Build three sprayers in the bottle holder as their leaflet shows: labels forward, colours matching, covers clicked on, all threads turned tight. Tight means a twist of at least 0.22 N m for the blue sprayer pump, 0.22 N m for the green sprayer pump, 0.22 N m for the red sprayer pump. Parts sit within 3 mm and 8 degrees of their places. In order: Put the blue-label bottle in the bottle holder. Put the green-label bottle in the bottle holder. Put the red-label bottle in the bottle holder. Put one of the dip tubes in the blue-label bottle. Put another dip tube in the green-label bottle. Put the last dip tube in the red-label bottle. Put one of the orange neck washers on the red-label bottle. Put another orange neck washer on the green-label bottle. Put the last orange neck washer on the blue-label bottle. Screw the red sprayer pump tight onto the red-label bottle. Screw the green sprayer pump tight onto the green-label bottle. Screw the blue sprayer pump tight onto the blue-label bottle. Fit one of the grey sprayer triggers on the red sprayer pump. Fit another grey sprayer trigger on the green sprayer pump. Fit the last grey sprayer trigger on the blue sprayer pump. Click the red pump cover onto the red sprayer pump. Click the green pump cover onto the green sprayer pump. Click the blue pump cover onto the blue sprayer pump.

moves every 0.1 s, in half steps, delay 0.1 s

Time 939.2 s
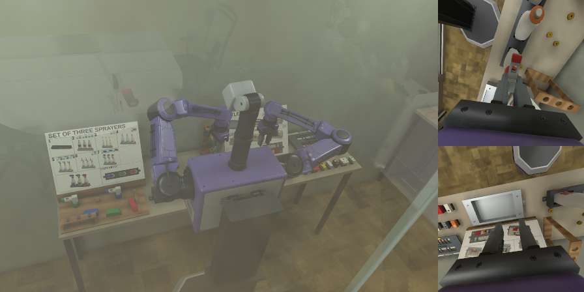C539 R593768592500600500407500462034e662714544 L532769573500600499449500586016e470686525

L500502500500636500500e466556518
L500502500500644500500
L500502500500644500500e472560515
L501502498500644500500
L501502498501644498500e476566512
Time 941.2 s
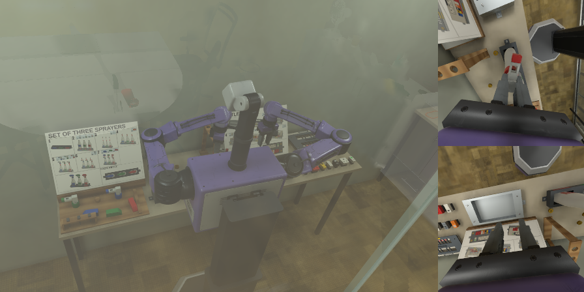C539 R592768592500600500407500462034e662714544 L532770573500600501489501401016e461728531

hold
L500502500498500499524
hold
hold
hold
L501492498500492500500
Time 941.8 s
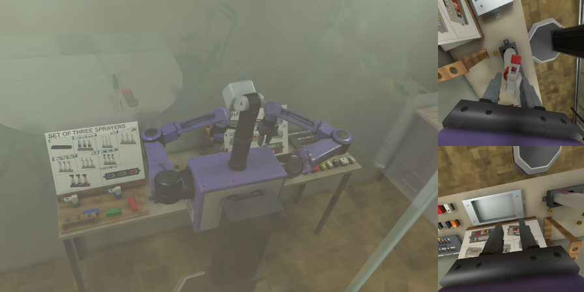C539 R592768592500600500407500462034e662714544 L532770573500600500488500401040e461728531

L501482498500482500500e504488502
L500472500500458500500
L500470500500430500500
Re501500498 L498478499500400500500e496444500
L498488499500380500500e495442497
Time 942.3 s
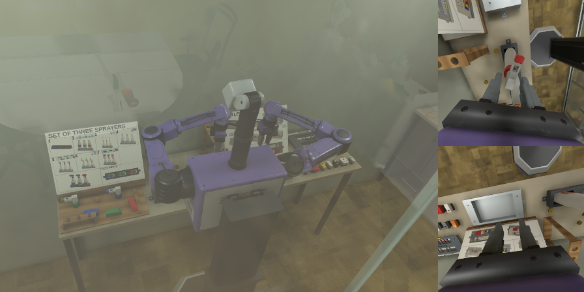C539 R592768592500600500407500462034e662713544 L533767573500600500510500400040e460724532

L500494500500368500500e496444495
L500498500500364500500
L500496500500364500500e503444495
L500500500500364500500
L500500500500364500500e506450492
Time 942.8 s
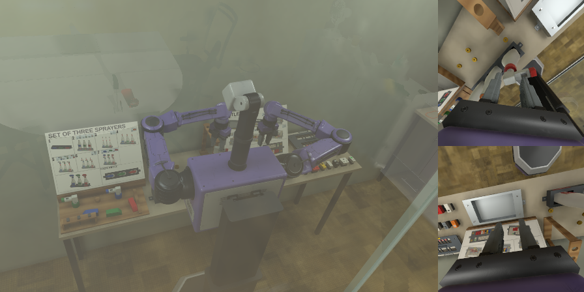C539 R592768592500600500407500462034e661713544 L532765573500600500588500452040e460711531

L500500500500362500500
L498500499500364500500e510446490
L500498500500364500500
L500498500500364500500e516448488
L500498500500362500500
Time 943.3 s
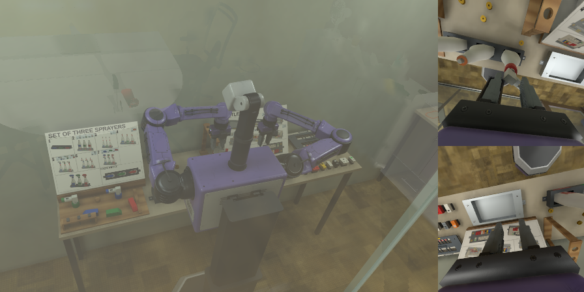C539 R592768592500600500407500462034e661713544 L532765573500600500586500551040e462699529

L498500499500362500500e522450484
L499500497500364500500
L501500498500364500500e528450481
L500498500500364500500
L500500500500362500500
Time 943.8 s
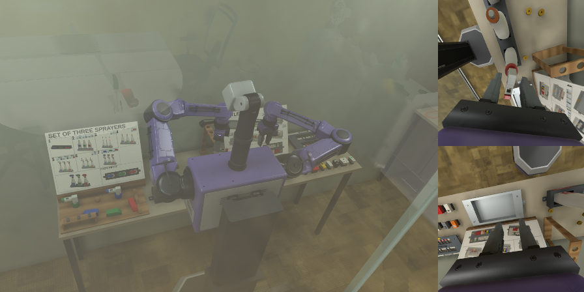C539 R592768592500600500407500462034e661714544 L532765573500600500500500600040e467687525

L500498500500362500500e539452478
L500500500500364500500
L500498500500364500500
L498500499500364500500
L500498500500364500500e551464473
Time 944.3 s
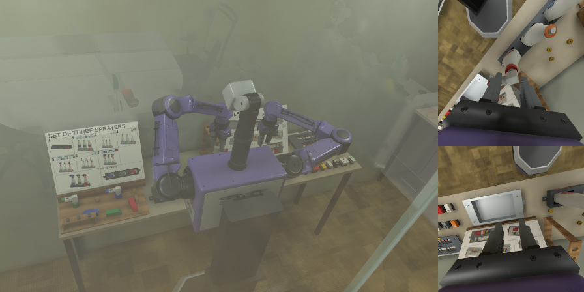C539 R592768592500600500407500462034e661713544 L532765573500600500413500550040e477677520

L500500500500364500500
L500500500500364500500
L498500499500364500500e549476476
L500498500500364500500e529486484
L500504500501368498500e512496495
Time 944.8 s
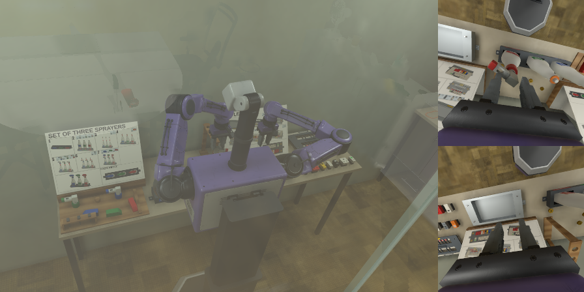C539 R592768592500600500407500462034e661714544 L532765573500600500413499451040e489669514

L498516499500376500500e499506506
L498526499500400500500e496510512
L500530500500428500500e497512514
L500524500500458500500e500510509
L500514500500480500500e500506504
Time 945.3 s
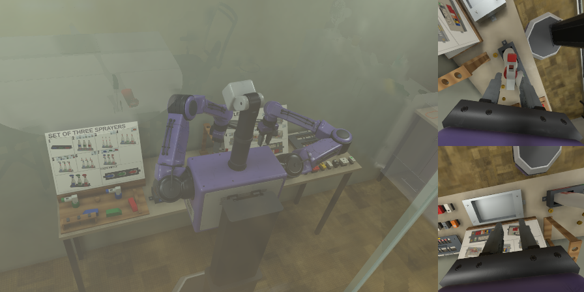C539 R592768592500600500407500462034e662713544 L532768573500600500480500402040e490670515

L501504498500494500460e499502502
L500500500
hold
hold
hold
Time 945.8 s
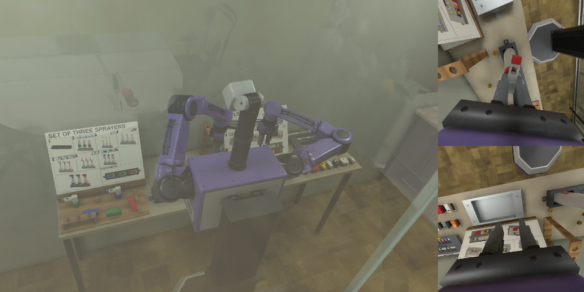C539 R592768592500600500407500462034e662713544 L532770573500600500489500401016e490671516

hold
L500500500500522500500
L500500500500550500500
L500500500500588500500e459518517
L500500500501616498500
L500500500501634498500
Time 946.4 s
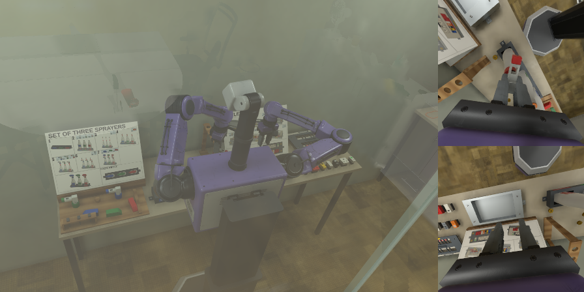C539 R593768592500600500407500462034e662713544 L533770573500600499456499410016e487672517

L500500500501640498500e440538527
L500500500500642500500
L500500500500642500500e445550527
L499500502500642500500
L500500500500642500500
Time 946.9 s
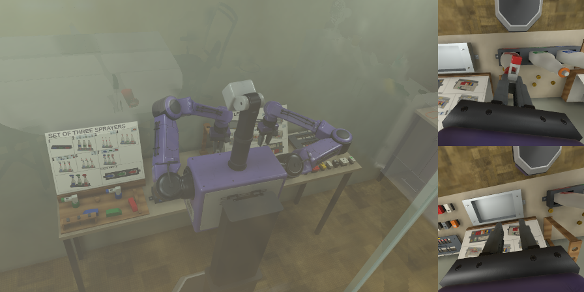C539 R592768592500600500407500462034e662713544 L533770573500600500400500495016e475680523

L500500500498642499500e459554521
L501500498500642500500
L501502498498642499500e465560520
L501502498498642499500
L501502498498644499500e471564516
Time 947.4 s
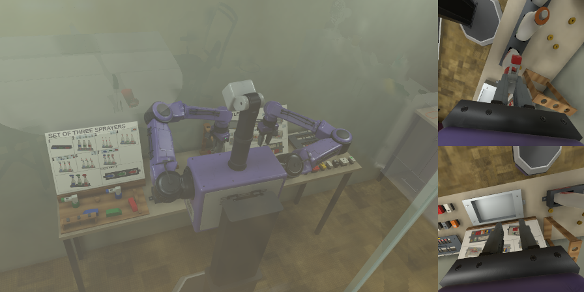C539 R592768592500600500407500462034e662713544 L533770573499600500448499585016e467692527

L501500498498644499500
L501500498498644499500e478560511
L501500498498642499500
L502502496498642499500e486558509
L500502496498642499500e487560507
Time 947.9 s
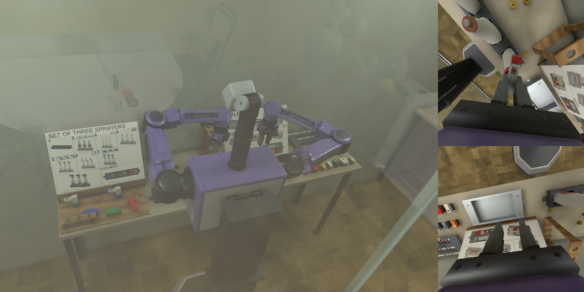C539 R592768592500600500407500462034e662714544 L533770573499600501552500586016e462704530

L499502497498642499500
L499500497498636499500e493558505
L501500498498614499500
L501500498498584499500
L501502498498548499500
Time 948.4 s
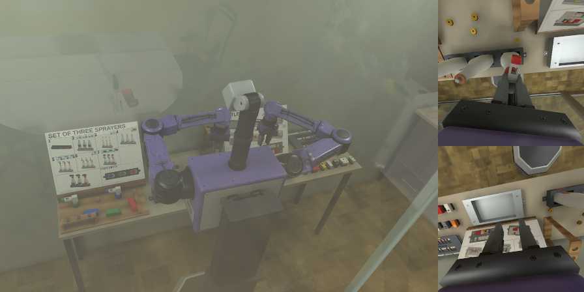C539 R592768592500600500407500462034e662713544 L533771573500600501600500504016e460716531

L501500498498522499500
hold
hold
hold
L499500497498500499524
hold
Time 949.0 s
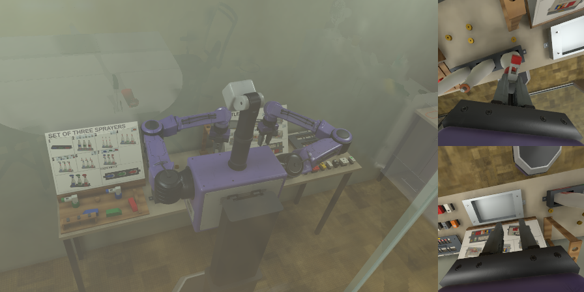C539 R592768592500600500407500462034e662713544 L533771573500600501599500489016e460718531

hold
L500500500
L500494500498494499500
L500482500498482499500e502492501
Re499506502 L500472500500458500500
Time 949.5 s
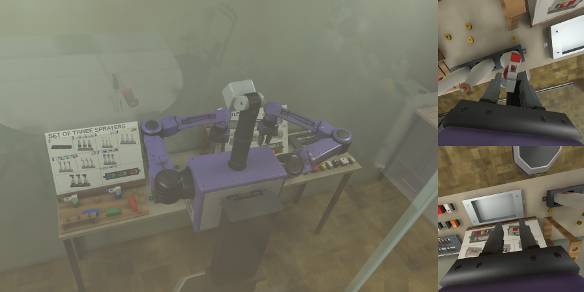C539 R592768592500600500407500462034e662713544 L533771573500600500599500489040e459718531

L500470500500430500500
L500478500500404500500
L500486500500386500500
L500494500500378500500e508444493
L498498499499376502500
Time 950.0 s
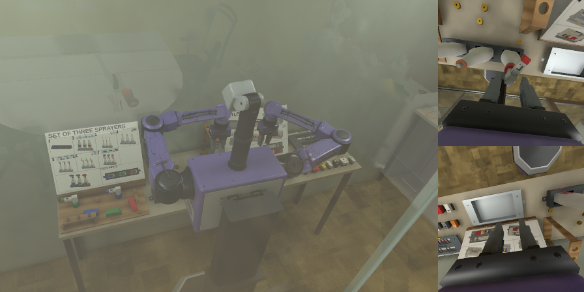C539 R592768592500600500407500462034e662714544 L533766573500600500591500542040e460709530

L500500500500376500500e511454492
L500500500500376500500
L500500500500376500500e513454489
L498498499500376500500
L500498500500376500500e518454487
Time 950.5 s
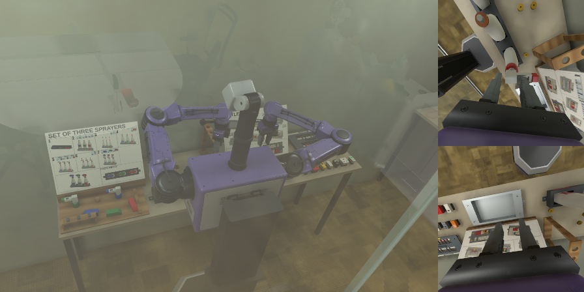C539 R592768592500600500407500462034e662714544 L533766573500600500519500598040e463698528

L500498500500376500500
L500500500498376499500
L499500502500376500500e527452483
L500506500500378500500
L500514500500384500500
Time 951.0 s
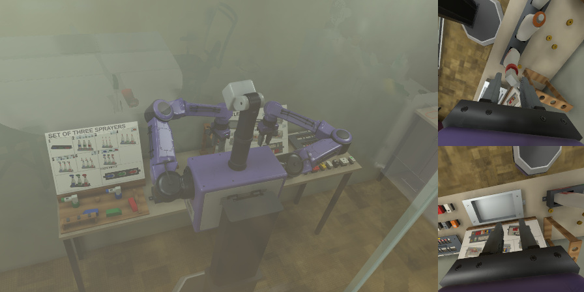C539 R592768592500600500407500462034e662714544 L533766573500600500432500573040e468687525

L498524499500402500500e527476492
L498528499500428500500
L500524500500458500500
hold
L500504500501494498460
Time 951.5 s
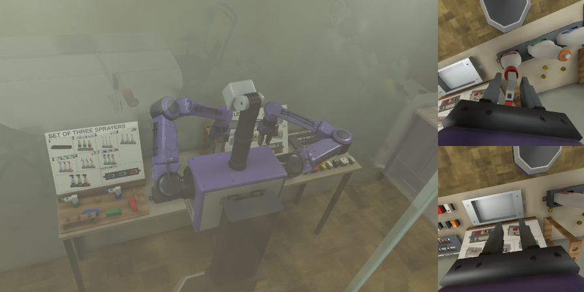C539 R593768592500600500407500462034e662714544 L533770573500600500401500514040e474682523

hold
hold
hold
hold
hold
L500500500500524500500
